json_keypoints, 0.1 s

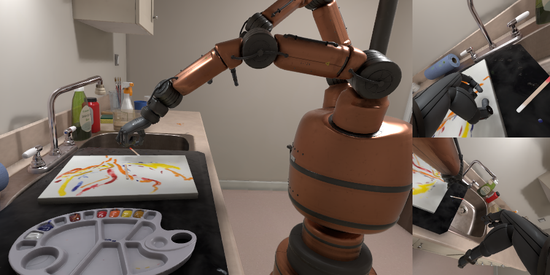R 471 88 279, 0 0 -100, 100 0 0, 81, tips 13 -10 103, 18 89 104, 3 90 105, -11 90 102. L 714 306 61, 17 -16 -97, -70 -72 0, 9, tips 14 -24 90, 15 -55 92, 6 -37 62, -8 -34 55. Camera 259 1031 334, 26 -93 -26, -96 -28 6
{"right": {"points": [471.1, 88.5, 399.3, 420.8, 88.5, 279.3, 521.4, 88.5, 279.3], "thumb": [12.5, -10.3, 103.3], "index": [17.8, 89.0, 104.3], "middle": [3.3, 89.6, 105.3], "ring": [-10.6, 89.9, 102.2]}, "left": {"points": [694.5, 324.8, 178.0, 704.3, 295.8, 61.1, 724.4, 316.3, 61.2], "thumb": [14.2, -24.4, 90.4], "index": [14.6, -54.7, 91.9], "middle": [5.6, -36.7, 62.1], "ring": [-8.3, -33.7, 55.0]}}

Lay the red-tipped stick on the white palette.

{"right": {"points": [470.9, 88.5, 399.3, 420.6, 88.5, 279.3, 521.2, 88.4, 279.3]}, "left": {"points": [704.5, 286.5, 172.4, 724.4, 249.7, 59.1, 743.2, 271.0, 59.0], "thumb": [14.3, -24.5, 91.1], "index": [13.7, -54.3, 92.4], "middle": [5.5, -36.8, 62.2], "ring": [-8.3, -33.7, 55.1]}}
